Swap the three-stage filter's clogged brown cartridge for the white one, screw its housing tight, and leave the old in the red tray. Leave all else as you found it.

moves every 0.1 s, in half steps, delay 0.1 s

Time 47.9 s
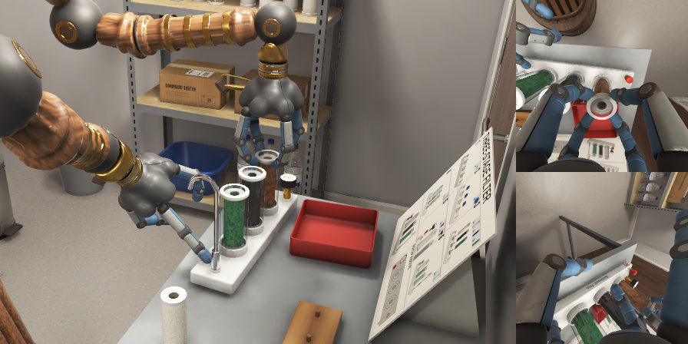C528 R465661514545571554575437520056t500462679i646500657m500538679r352500656e430552390 L510637531500600500436500577048t500534677i535500678m500467677r467500677e408575552

L498498498500406500500
L498496498500406500500
L498496498500406500500
L498498498500406500500
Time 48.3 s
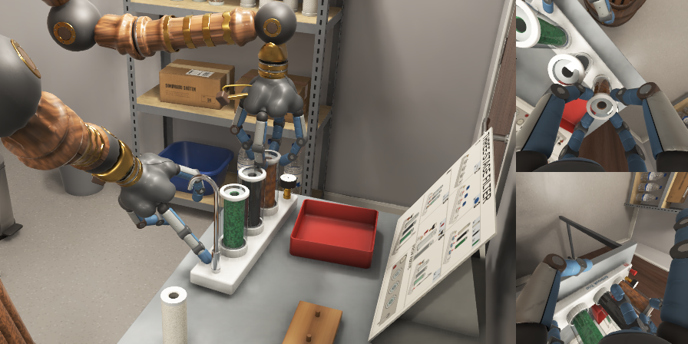C528 R465661514545571554575437520056t500462679i646500657m500538679r352500655e430552390 L510637531500600500401500515048t500534677i535500678m500467677r467500677e407576549

Rr502495501 L498498500500406500500
L498496500500406500500
Rr504495503 L498496500500404500500e505498503
Rr505495504 L500498500500404500500
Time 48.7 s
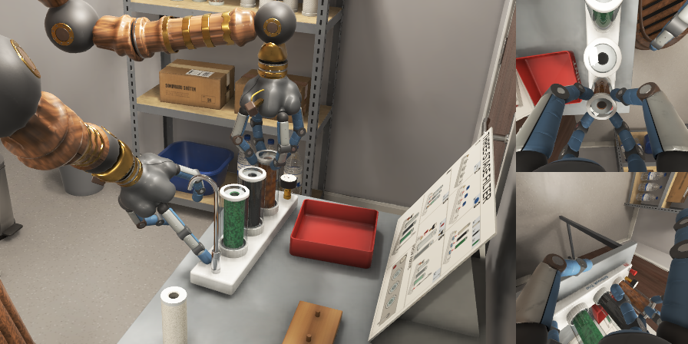C528 R465661514545572553575437520056t500462679i646500657m500538679r352500655e430552390 L510637531500600500412500453048t500534677i535500678m500467677r467500677e407576548

L500498500500406500500
Rr506495504 L498496500500406500500
L500496500500406500500
Rr506496504 L500498500500420500500
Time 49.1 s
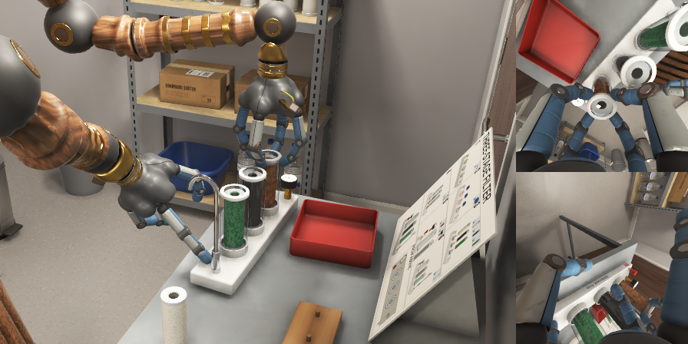C528 R465661513545572553575437520056t500462679i646500657m500538679r353500656e430552390 L510637531500600500475500403048t500534677i535500677m500467677r467500677e407576547

Rr507496506 L498498500500440500500
L498498500500466500500
L498498500500488500500
Rr506495505
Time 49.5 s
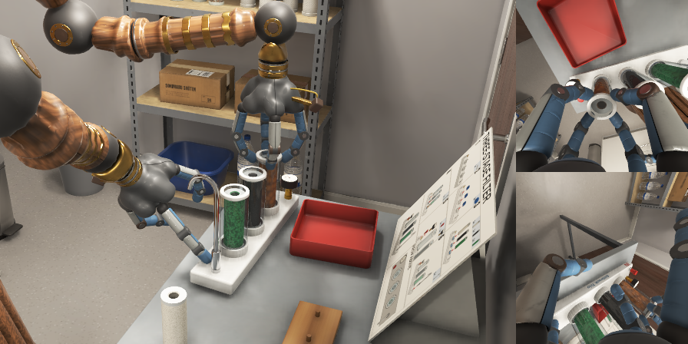C528 R465661513545572553575437520056t500462679i646500657m500538679r354500657e430552390 L510637531500600500513500401048t500534677i535500677m500467677r467500677e407576546

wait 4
L498498502
Rr506496506
hold
hold
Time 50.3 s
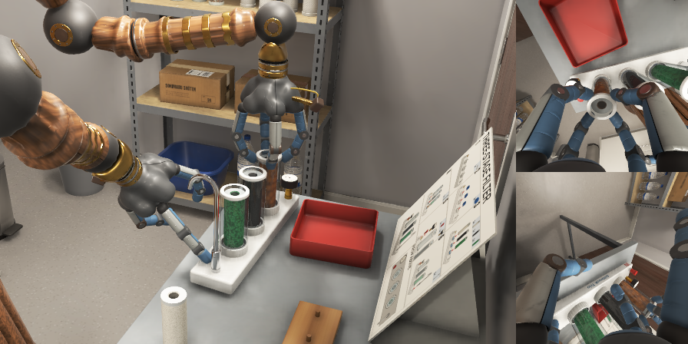C528 R465661513545572553575437520056t500462679i646500657m500538679r354500657e430552390 L510637531500600500513500401048t500534677i535500677m500467677r467500677e407576546

Rr505495504 Lt500479490i468499483m499530484r530502484
Rr504495504 Lt500496498i494500498m500506498r506500498
Lt500501500i501500500m500499500r499500500
Lt500501500i501500500m500499500
L498500500t500501500i501500500m500499500r499500500
Rr504495503 Lt500501500i501500500m500498500r499500500
Lt500508500i508500500m500491500r491500500
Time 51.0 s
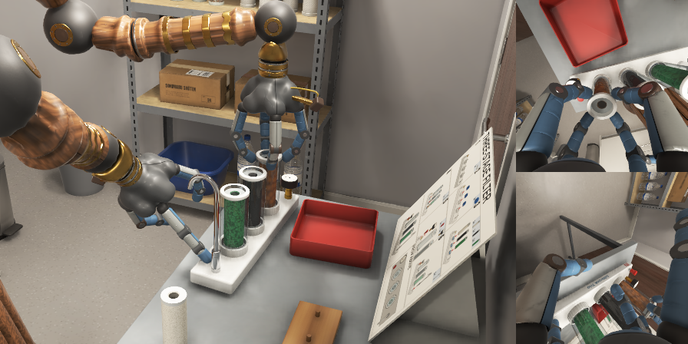C528 R465661513545572553575437520056t500462679i646500657m500538679r354500658e430552390 L510637531500600500513500401054t500538678i538500678m500464678r464500678e407576546

Lt500510500i509500500m500490500r488500500
Lt500507501m500493501r491500501
Rr504495504 Lt500502501i503500501m500496501r496500501
L498494500500504500500
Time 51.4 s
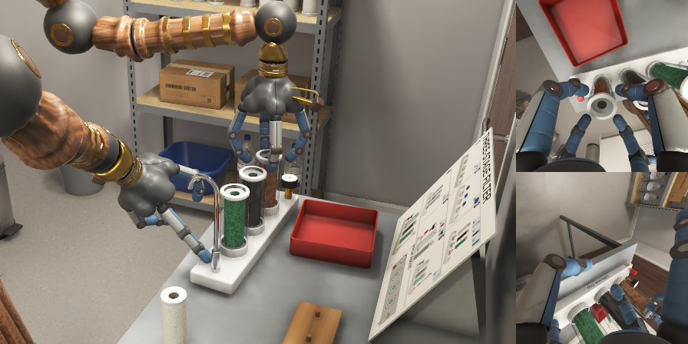C528 R465661513545572553575437520056t500462679i646500657m500538679r354500657e430552390 L510637531500600500513500401072t500547679i546500679m500455678r454500678e407576546

L498482500500516500500
Rr502495502 L498478500500534498500
L498486498500558500500
Rr503495502 L498496498500574500500
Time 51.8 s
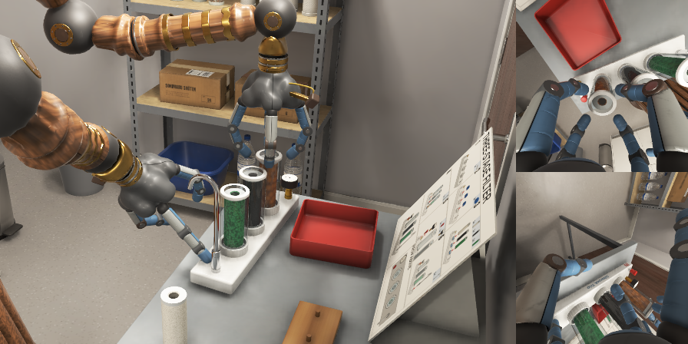C528 R465661513545572553575437520056t500462679i646500657m500538679r354500658e430552390 L510634531501600500493500400073t500546679i547500679m500454679r454500679e407576546

L498498500500584500500e507498514
Rr502495501 L496498499500592500500
Rr502495502 L498498502500594500500
L498500500500592500500
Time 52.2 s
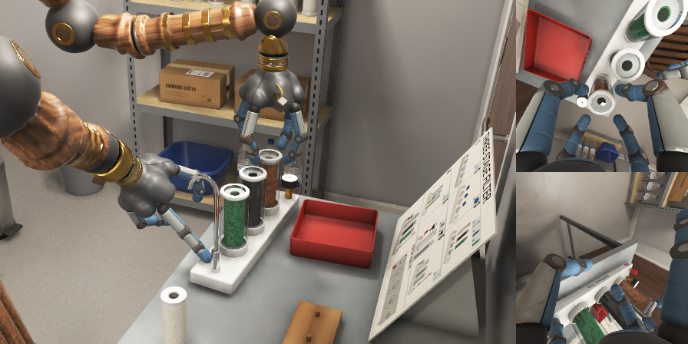C528 R465661513545572553575437520056t500462679i646500657m500538679r356500659e430552390 L510634531500600500426500433073t500546679i547500679m500454679r454500679e407576548

L498500500500592500500
Rr499495499 L498500498500592500500
Rr502495501 L498498498502594500500
Rr502495501 L498498500502596500500e507498518
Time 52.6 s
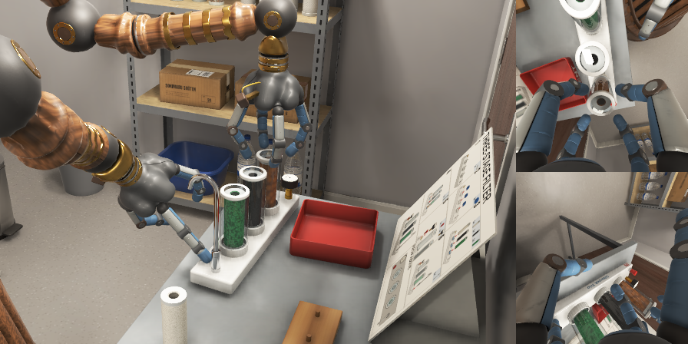C528 R465661514545572553575437520056t500462679i646500657m500538679r354500657e430552390 L510634531500600500401500489073t500546679i547500679m500454679r454500679e408576549

Rr503495501 L496498499500598500500
Rr504495503 L498498500500598500500
Rr503495502 L498498498500596500500
Rr502495501 L498498500500596500500e508494520
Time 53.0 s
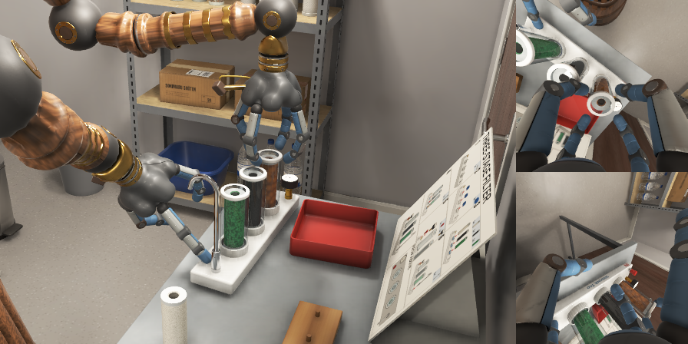C528 R465661514545572553575437520056t500462679i646500657m500538679r353500656e430552390 L510634531500600500426500567073t500546679i547500679m500454679r454500679e408575552

L498498500500598500500
L496500499500598500500
Rr501495501 L496500499500596500500
Rr501495501 L498498500500596500500e510494529
